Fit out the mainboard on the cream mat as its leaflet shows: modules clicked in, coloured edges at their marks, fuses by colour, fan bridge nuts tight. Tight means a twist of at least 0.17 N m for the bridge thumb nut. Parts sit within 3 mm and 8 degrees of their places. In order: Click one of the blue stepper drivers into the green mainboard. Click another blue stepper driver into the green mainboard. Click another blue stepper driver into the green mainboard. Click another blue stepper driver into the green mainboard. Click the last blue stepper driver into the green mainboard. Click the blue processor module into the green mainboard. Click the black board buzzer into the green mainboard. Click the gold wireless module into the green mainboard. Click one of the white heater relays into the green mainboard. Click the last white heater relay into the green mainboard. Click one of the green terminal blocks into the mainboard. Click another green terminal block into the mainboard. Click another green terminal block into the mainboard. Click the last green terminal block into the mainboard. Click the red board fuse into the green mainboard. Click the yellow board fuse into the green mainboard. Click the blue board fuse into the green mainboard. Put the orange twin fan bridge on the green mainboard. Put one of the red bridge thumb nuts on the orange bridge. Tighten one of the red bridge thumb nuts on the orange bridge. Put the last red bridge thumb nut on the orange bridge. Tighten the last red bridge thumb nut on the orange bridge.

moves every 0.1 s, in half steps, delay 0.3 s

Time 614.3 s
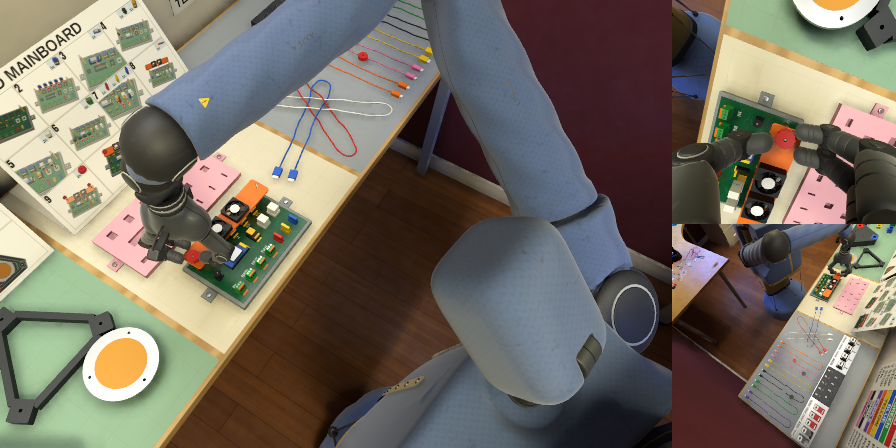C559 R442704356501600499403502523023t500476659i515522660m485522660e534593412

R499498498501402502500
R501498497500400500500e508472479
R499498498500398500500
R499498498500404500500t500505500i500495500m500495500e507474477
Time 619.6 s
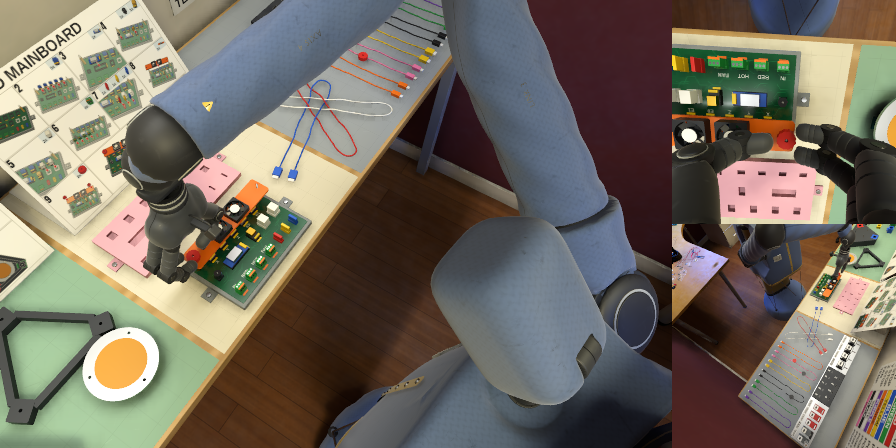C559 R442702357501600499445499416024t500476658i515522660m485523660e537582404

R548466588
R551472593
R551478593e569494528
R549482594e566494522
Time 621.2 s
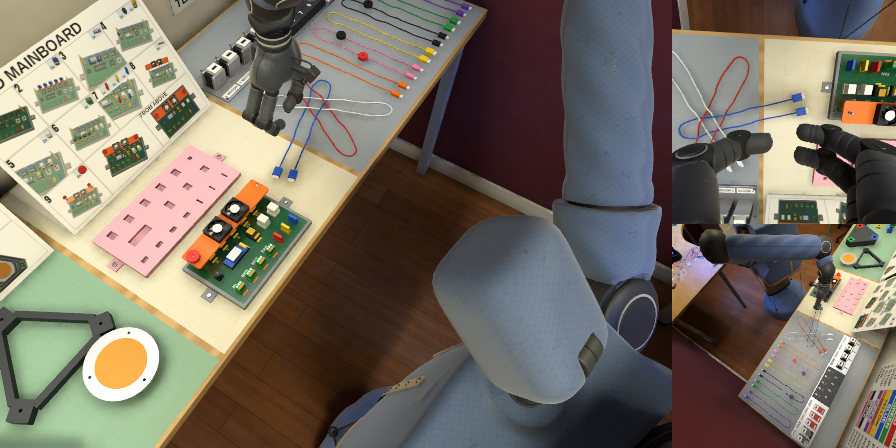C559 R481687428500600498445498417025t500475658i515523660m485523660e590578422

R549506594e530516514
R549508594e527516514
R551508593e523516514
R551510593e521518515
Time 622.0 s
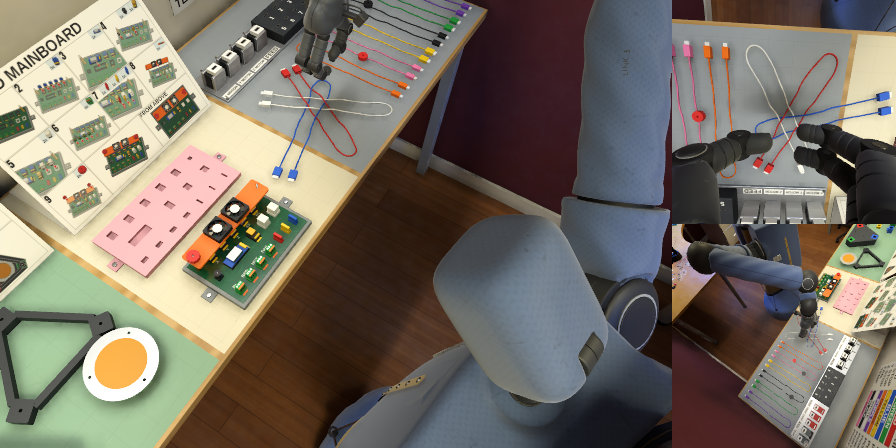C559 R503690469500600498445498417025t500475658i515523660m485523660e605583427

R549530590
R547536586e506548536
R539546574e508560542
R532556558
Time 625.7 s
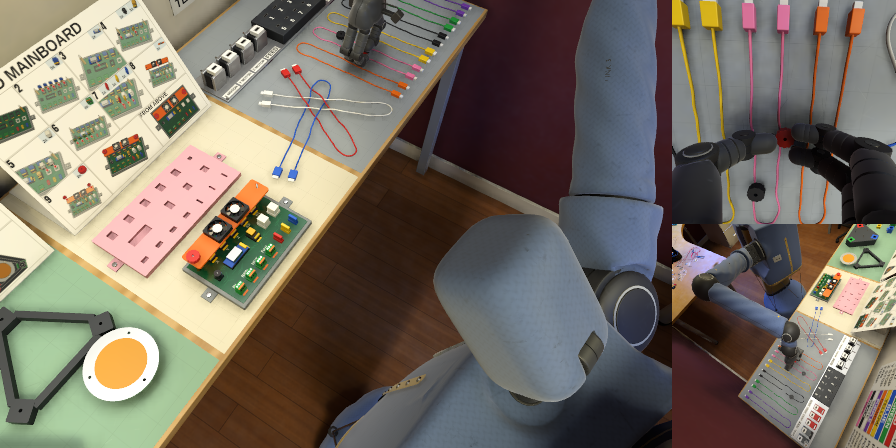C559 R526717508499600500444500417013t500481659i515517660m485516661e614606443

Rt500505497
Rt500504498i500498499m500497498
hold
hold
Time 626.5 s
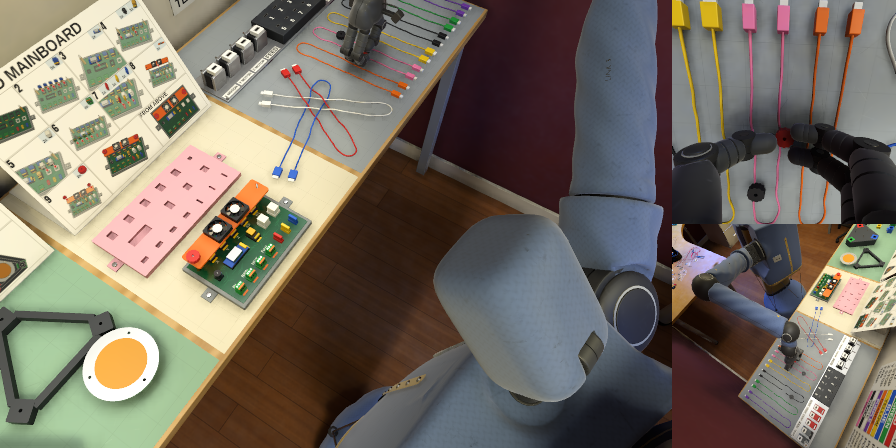C559 R526717508499600500444500417013t500480659i515516660m485516660e614606442

R476426454500454500500
R466430434502432499500e484446467
R459438419501416497500e479442463
R457448412501408497500i500497498m500496498e478446464
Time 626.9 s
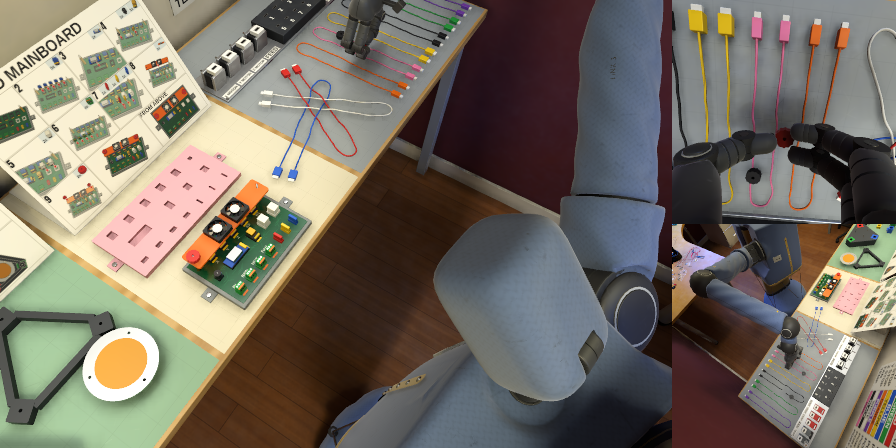C559 R525708505499600500452500412013t500480659i515516660m485516660e614602440

R454458408499404498500t500505497i500496498e479452466
R454466408499402498500e479456466
R452472408499402498500t500507497i500495499m500495498e480464472
R452476408498402501500e485484488
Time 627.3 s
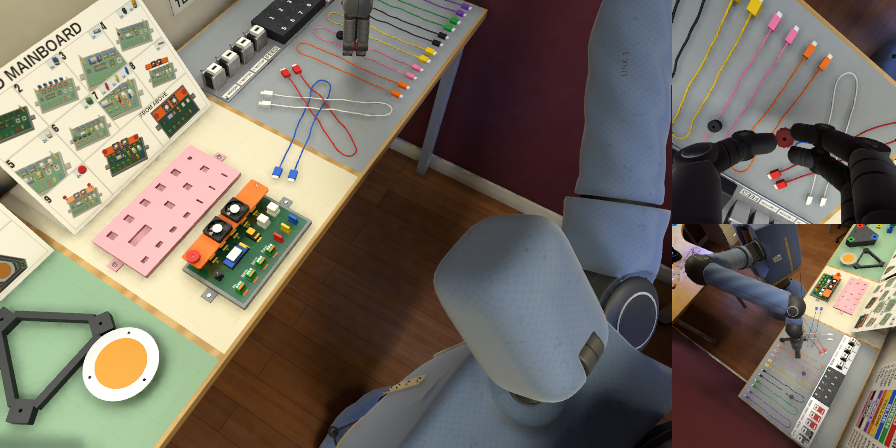C559 R516695490499600501508501400013t500480659i515516660m485516660e611589432

R453478406498400501500i500495498e484486489
R454484408499400498500
R452486408499402498500e474490493
R451488406500402500500e476496496
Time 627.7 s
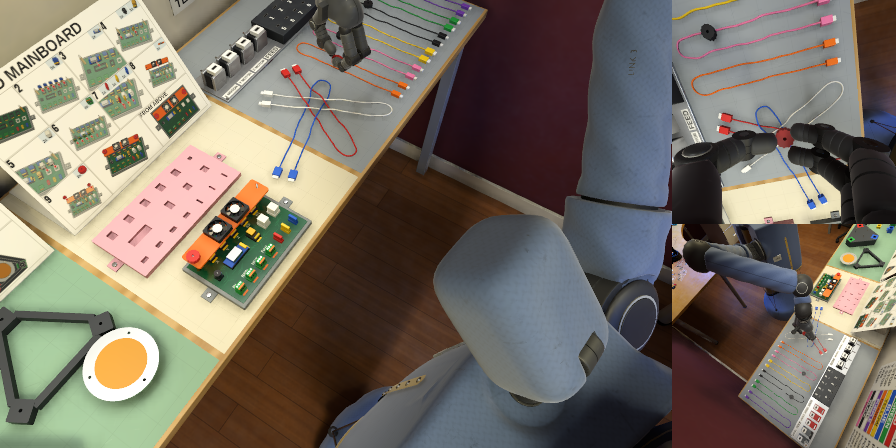C559 R506689471499600501572501431013t500481659i515516661m485516660e607581425

R454492408498402501500e474486485
R453492406497400499500
R451494406497400499500e465494493
R452500408500400500500e465502501
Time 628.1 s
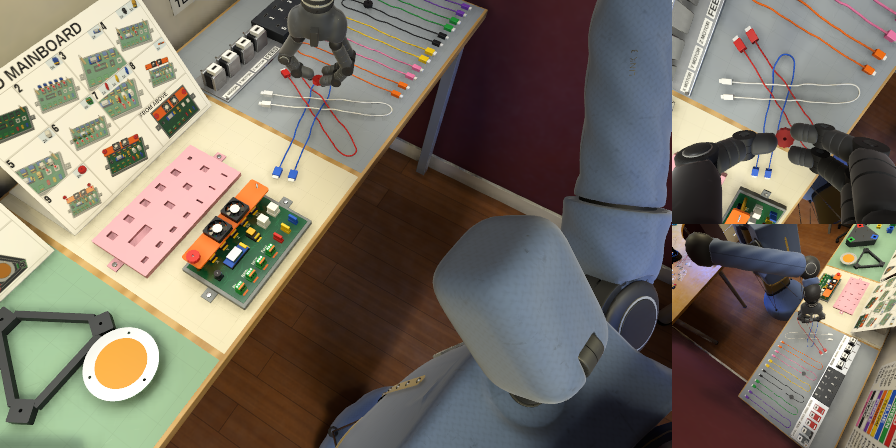C559 R496687451500600501600500496013t500481659i515516661m485516661e602577422

R454506411498402501500e462492488
R452504408498402501500
R452506405498400501500
R453512406500402500500
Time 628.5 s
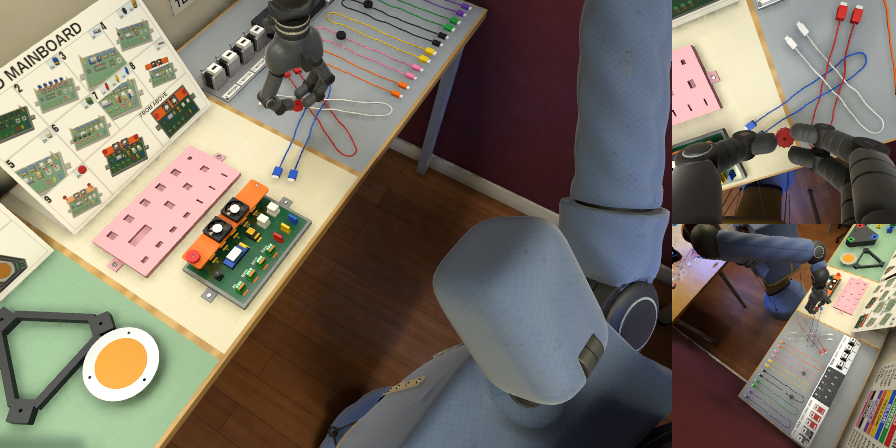C559 R485686432500600500576500565013t500481659i515516661m485516661e594574418

R455520413500406500500
R456524419498412501500e448488473
R466530434498428501500
R475532449498448501500
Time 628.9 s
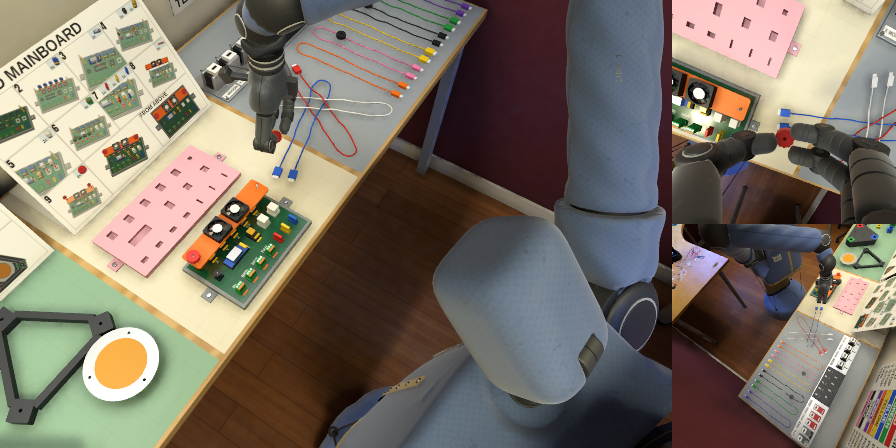C559 R475688412500600500513500599013t500481659i515516661m485516661e584569411

R486530471498470501500
R494526487498488501500
R500514496498496501500
hold
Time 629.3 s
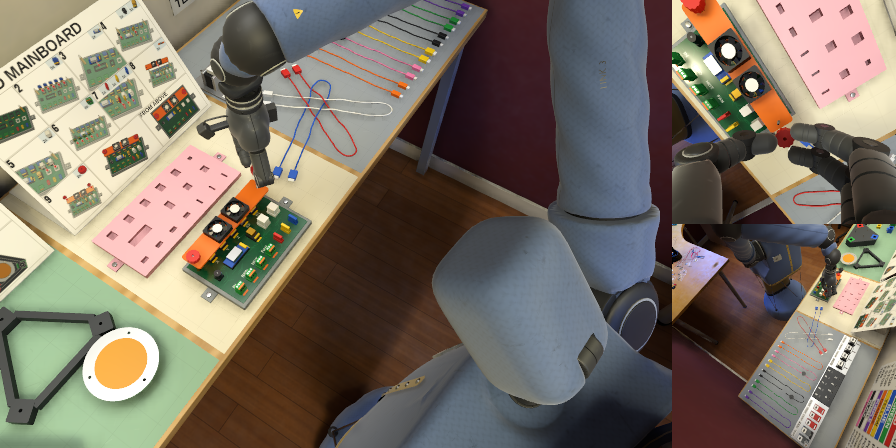C559 R468695398500600500460500592013t500481659i515516661m485516661e573567406

hold
R501498497
R502500496499502498500
R502502496
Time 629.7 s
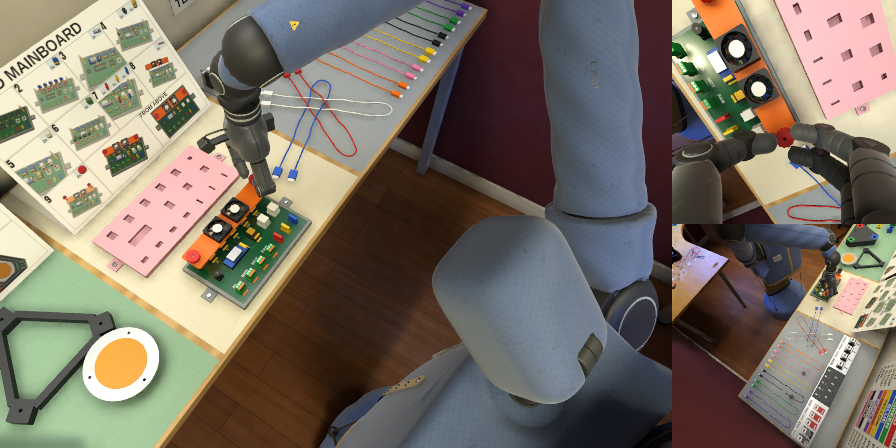C559 R467699397500600499455501589013t500481659i515516661m485516661e572568408

R501502497
R501504497
R501506497
R499508498
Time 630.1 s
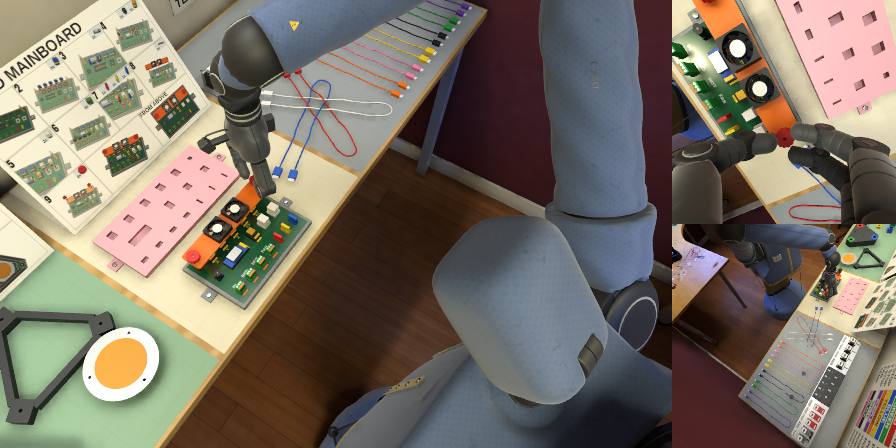C559 R467699396500600498455502590013t500481659i515516661m485516661e571568408

R499506498
R499504498
R501502497500502500500
R499502498500522500500
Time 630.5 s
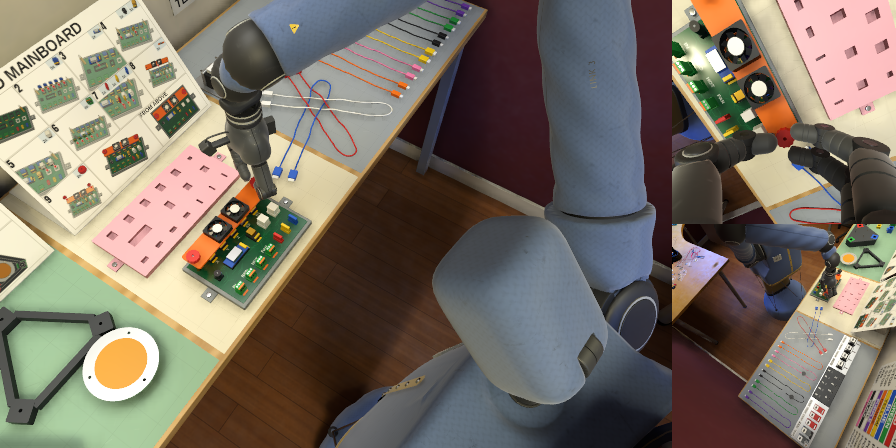C559 R467701396500600498455502590013t500481659i515516661m485516661e571569409

R499500498502546499500t500504499i500497500m500495499
R499498498502572499500e499518517
R498496497500572500500t500501503i500498502m500497502
R498496497500542500500t500502503i500497502m500498502
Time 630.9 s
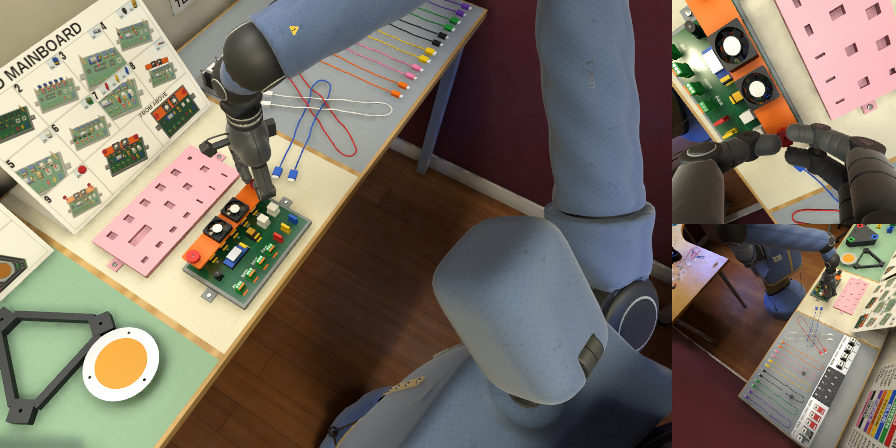C559 R468702396500600498461502592003t500486656i515512658m485511659e571570410

Rt500503502
Rt500501500i500499500
R499498498500500500500t500502499i500498499m500497499
Rt500499499i500501499m500500499
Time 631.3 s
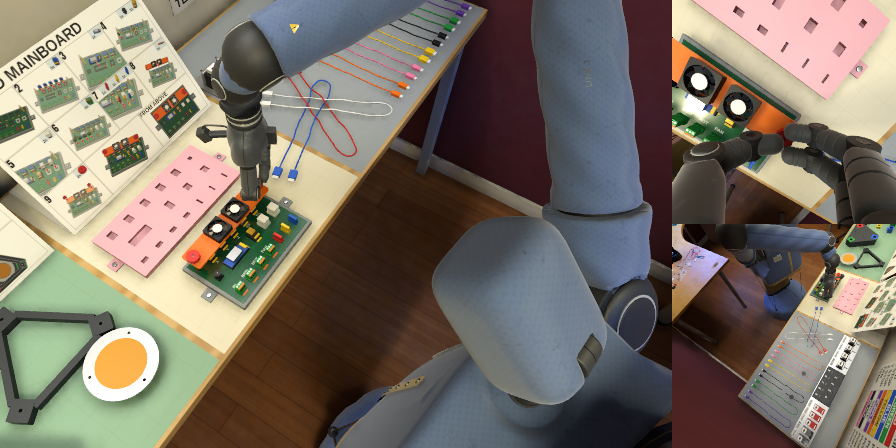C559 R467702396500600498503502600000t500488658i515509660m485508660e571573413

R501496497t500493500i500508500m500508500
Rt500487501i500514501m500515501
Rt500488501i500513501m500514501
Rm500509500
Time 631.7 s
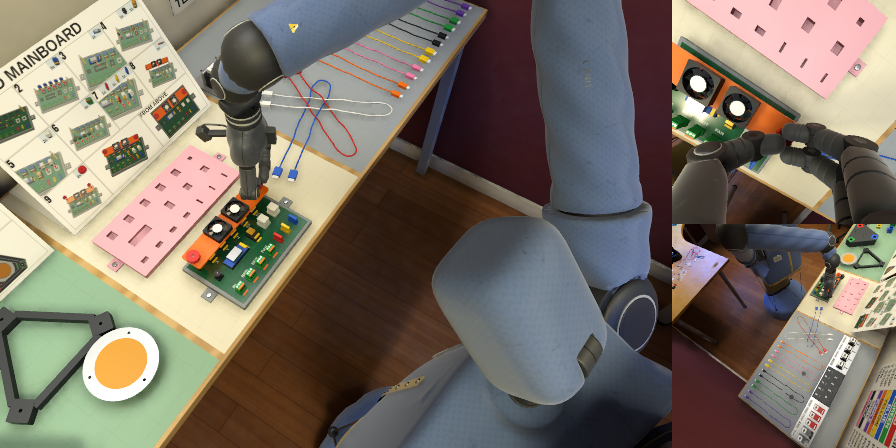C559 R467702397500600498504502600000t500490658i515507659m485506660e571573413

Ri500504500
hold
Rt500499500
hold
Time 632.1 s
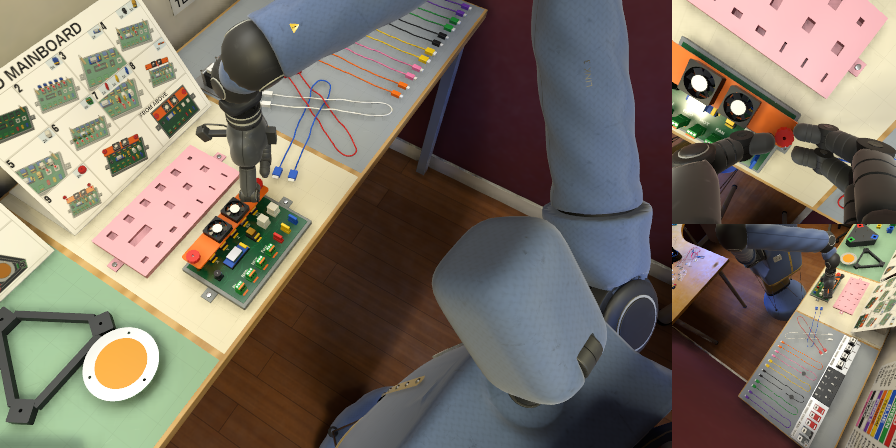C559 R467701396500600498504502600021t500477659i515521660m485521660e571573413

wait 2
Rt500501500
R502498496500490500500
R507500496500474500500
R507502496501454502500
R503504498501440502500
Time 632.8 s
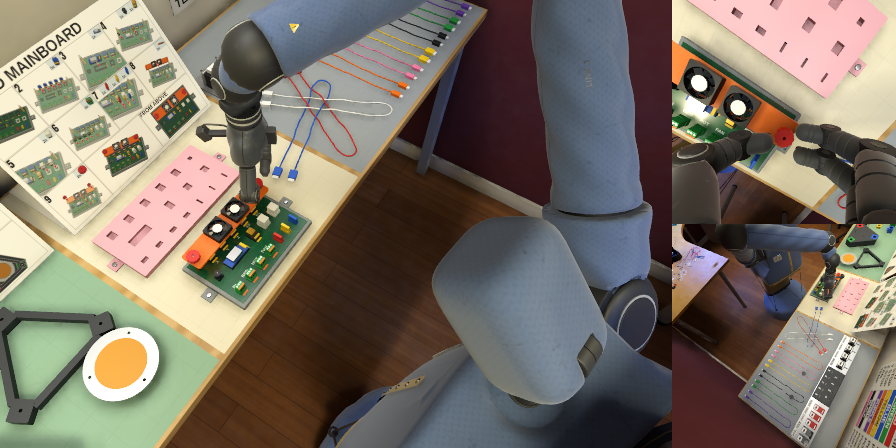C559 R467701396500600498503502600023t500476659i515522660m485522660e571573413

R501504497500442500500
R501502497500452500500e496488486
R501500497500472500500
R501498497500490500500
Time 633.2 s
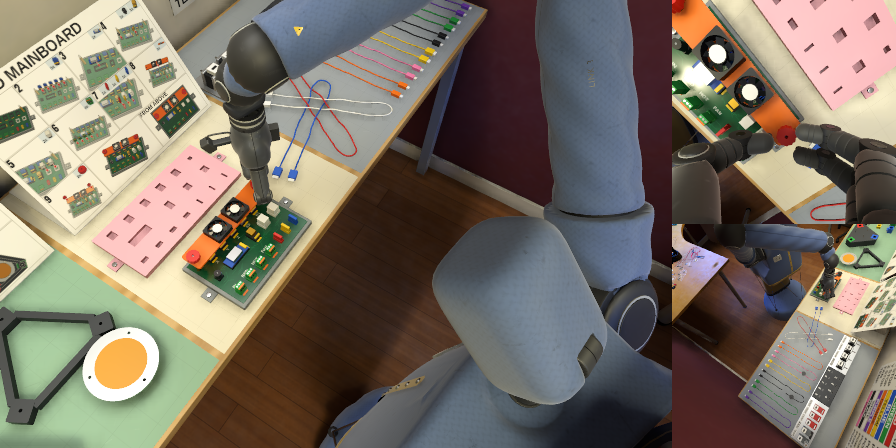C559 R468702396500600498468502595023t500477659i515522660m485522660e572572411

hold
hold
hold
hold
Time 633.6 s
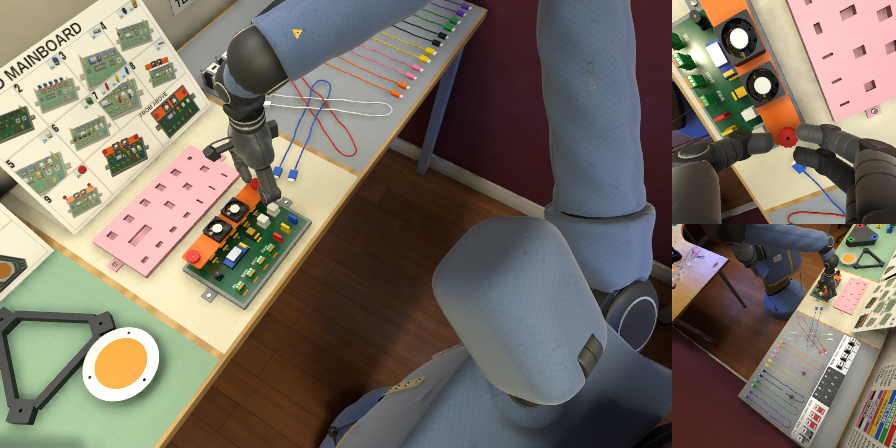C559 R469703396500600498452502588023t500477659i515522660m485522660e571570409

hold
hold
R502498499
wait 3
R493498497502500499500i500499500m500499500
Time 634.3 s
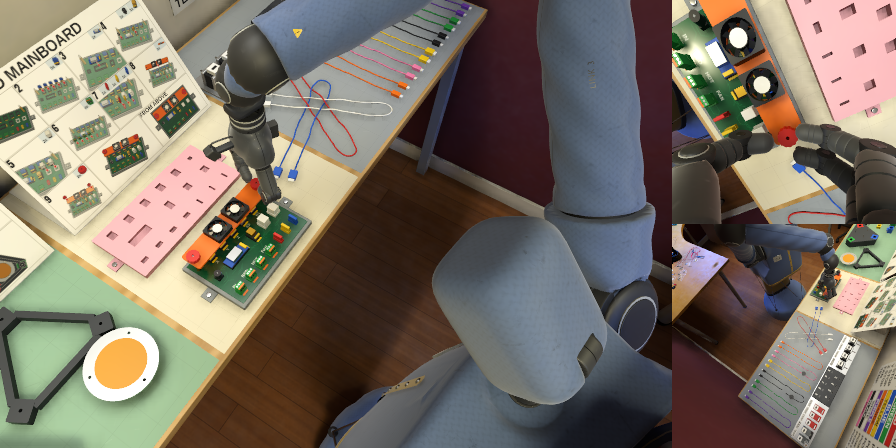C559 R469703396500600498453502588023t500477659i515523660m485522660e571570409

R489496497t500504500i500496500m500496500
Rt500505500i500495500m500495500
Ri500495500m500495500
R499498498t500503500i500495500m500495500
Rt500498500i500495500m500495500
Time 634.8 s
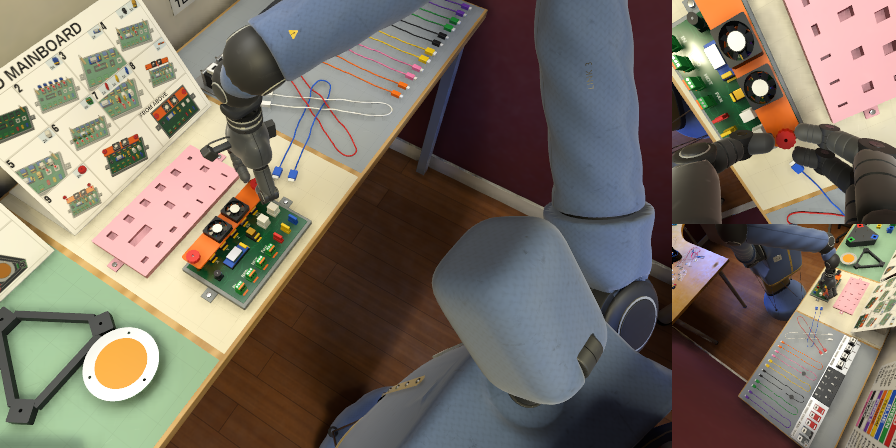C559 R467703396501600499453501588019t500479659i515520660m485520660e570570408

Rt500500499i500499499m500499499
Rt500504497i500497498m500497498
Rt500508496i500495497m500495497
R500498496502502499500t500508496i500494497m500494497
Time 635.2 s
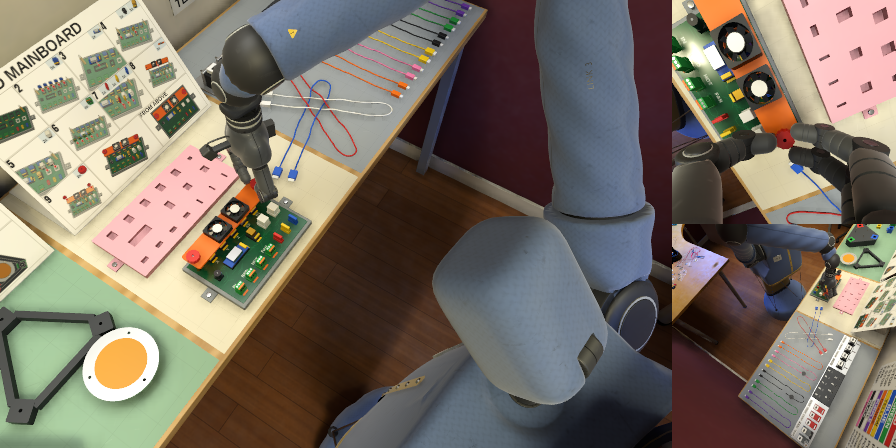C559 R467702396501600499453501588014t500480659i515516661m485516661e570569408

R498498497502522499500t500509496i500493497m500493497
R498498497500546500500
R498498497500572500500
R498498497500592500500i500492496m500492496
R496498498502602499500e499528529
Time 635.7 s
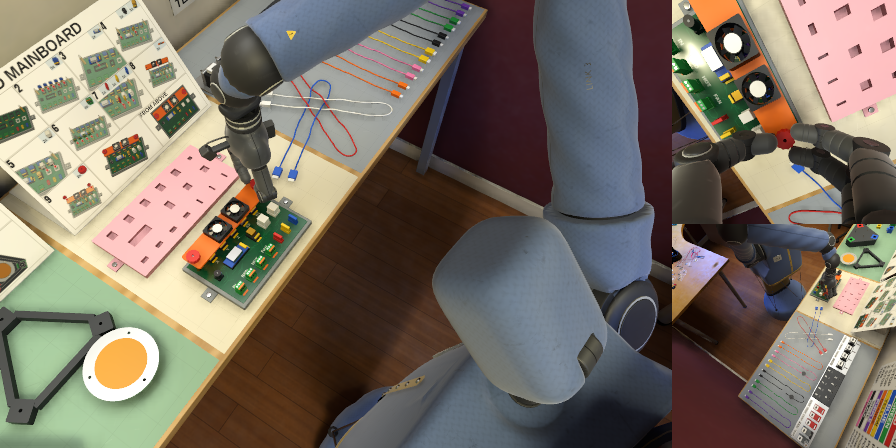C559 R467703396501600499458501591013t500481658i515517660m485517660e569570408

R496498498503602501500
R496498498503602501500
R497498499500602500500e499528529
R497498499500602500500
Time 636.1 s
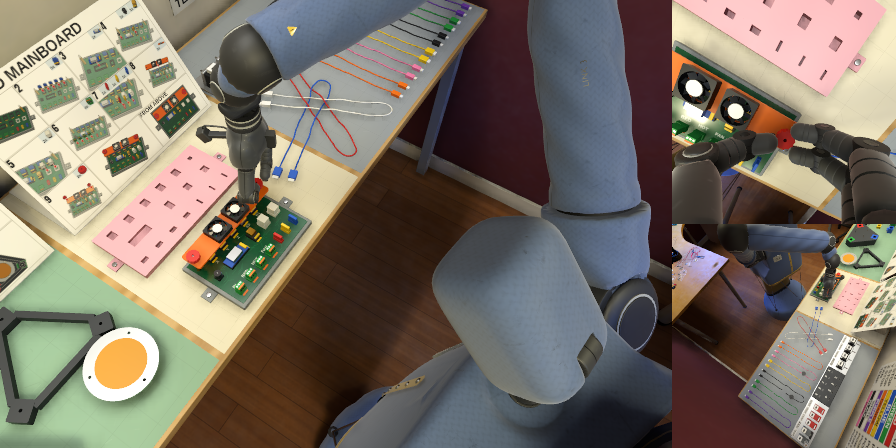C559 R467703396501600499519501598013t500481659i515517661m485517661e570575414

R497498499500602500500
R497498499502602499500e498526523
R497498499502602499500
R497498499502602499500
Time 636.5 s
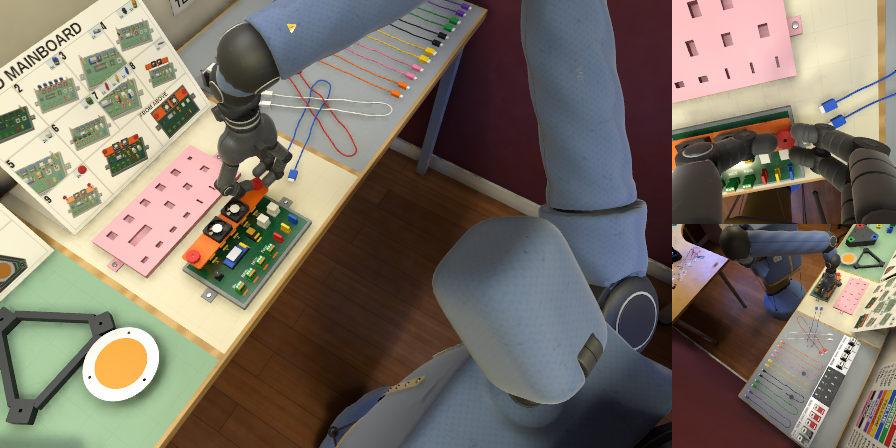C559 R467703396501600499581500559013t500481658i515517661m485517661e570580419

R499498498501602502500e499526522
R499498498501602502500
R499498498502602499500
R499498498500602500500e494526518
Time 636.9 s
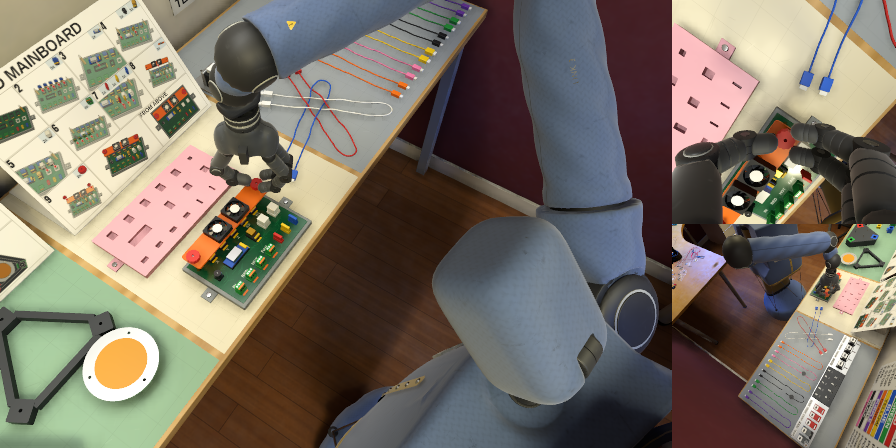C559 R467703396501600499599499489013t500481658i515517661m485517661e569586424

R499498498500600500500
R499498498500598500500
R499498498502598499500e495522515
R499498498502598499500
